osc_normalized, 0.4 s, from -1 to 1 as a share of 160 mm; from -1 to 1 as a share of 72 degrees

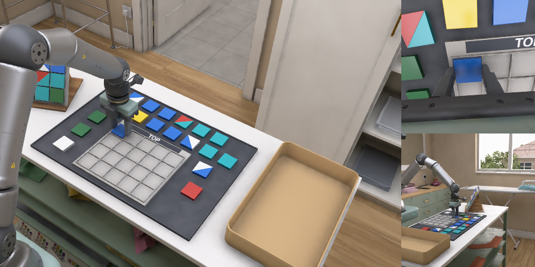R 569 102 893, 0 1 -100, -1 -100 -1, 45. Base. Camera -135 -557 1818, 63 33 -70, 53 -85 7

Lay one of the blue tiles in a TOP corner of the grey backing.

[0.001, 0.002, -0.007, 0.000, 0.000, 0.000, -0.08, 0.000, 0.000, 0.000]
